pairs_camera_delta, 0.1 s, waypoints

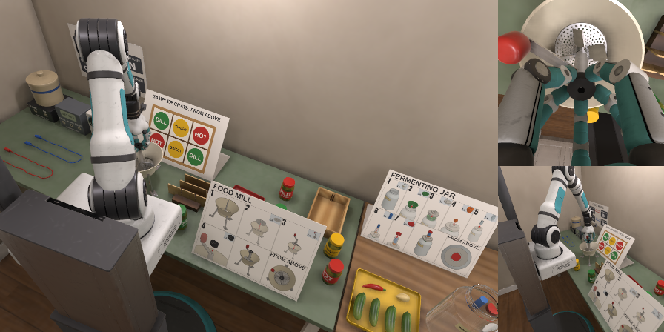R -443 -84 1335, -10 70 71, 45 67 -59, 28, tips 0 -22 147, 21 -7 146, 13 18 147, -13 18 147, -21 -6 146. Base. Camera 1924, 10 -70 -71

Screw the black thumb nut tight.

position x=+0 y=+0 z=+0 rotation rx=+0.1 ry=-1.4 rz=-1.4 grip=+1 thumb thumb_x=+0 thumb_y=-1 thumb_z=+0 index index_x=+1 index_y=+0 index_z=+0 middle middle_x=+0 middle_y=+1 middle_z=+0 ring ring_x=+0 ring_y=+1 ring_z=+0 little little_x=-1 little_y=+0 little_z=+0 | base forward=+0 left=+0 turn_left=+0.0
